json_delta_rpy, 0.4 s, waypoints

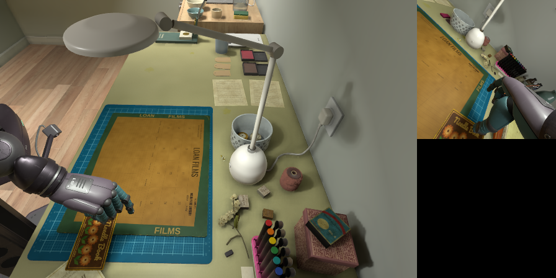R 289 -356 860, -1 -9 -100, 85 -52 4, 55, tips 15 -1 125, 15 94 126, 6 44 74, -10 40 66, -21 39 60. Camera 334 -672 1350, 40 56 -73, 82 -57 2

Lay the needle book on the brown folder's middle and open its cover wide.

{"arm": {"position": {"x": -45.0, "y": 32.8, "z": -78.7}, "rotation": {"roll": 4.9, "pitch": -0.9, "yaw": -2.5}, "thumb": {"thumb_x": 0.0, "thumb_y": -0.2, "thumb_z": 0.0}, "index": {"index_x": 0.0, "index_y": 0.2, "index_z": 0.0}, "middle": {"middle_x": 0.0, "middle_y": 0.0, "middle_z": -0.7}, "ring": {"ring_x": -0.1, "ring_y": 0.0, "ring_z": 0.0}, "little": {"little_x": 0.2, "little_y": -0.1, "little_z": 0.1}}}
